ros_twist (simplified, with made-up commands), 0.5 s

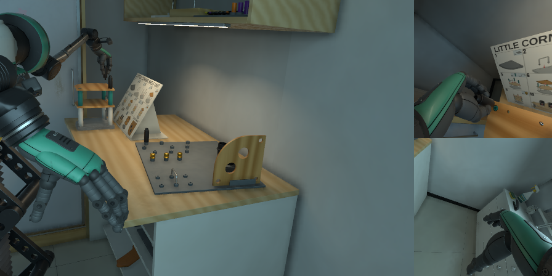R 401 -548 1035, 0 0 -100, 100 0 0, 96, tips 15 -12 123, 21 106 124, 4 106 125, -13 107 122, -28 104 102. L 194 870 1074, 0 6 -100, -43 -90 -5, 15, tips 15 -30 125, 24 -59 126, 6 -60 125, -10 -43 56, -22 -42 51. Base. Camera 520 -1010 1303, 12 95 -29, 99 -10 8

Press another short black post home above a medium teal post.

right_twist: {linear: {x: 0.000, y: 0.000, z: 0.000}, angular: {x: 0.00, y: 0.00, z: 0.00}}
right_gripper: {position: 0.096}
right_thumb: {thumb_x: 0.000, thumb_y: 0.000, thumb_z: 0.000}
right_index: {index_x: 0.000, index_y: 0.000, index_z: 0.000}
right_middle: {middle_x: 0.000, middle_y: 0.000, middle_z: 0.000}
right_ring: {ring_x: 0.000, ring_y: 0.000, ring_z: 0.000}
right_little: {little_x: 0.000, little_y: 0.000, little_z: 0.000}
left_twist: {linear: {x: -0.012, y: 0.003, z: -0.041}, angular: {x: -0.05, y: 0.03, z: 0.00}}
left_gripper: {position: 0.000}
left_thumb: {thumb_x: 0.002, thumb_y: 0.000, thumb_z: -0.002}
left_index: {index_x: -0.001, index_y: 0.002, index_z: -0.001}
left_middle: {middle_x: 0.000, middle_y: 0.000, middle_z: 0.000}
left_ring: {ring_x: 0.000, ring_y: 0.000, ring_z: 0.000}
left_little: {little_x: 0.000, little_y: 0.000, little_z: 0.000}
cmd_vel: {linear: {x: 0.000, y: 0.000}, angular: {z: 0.000}}
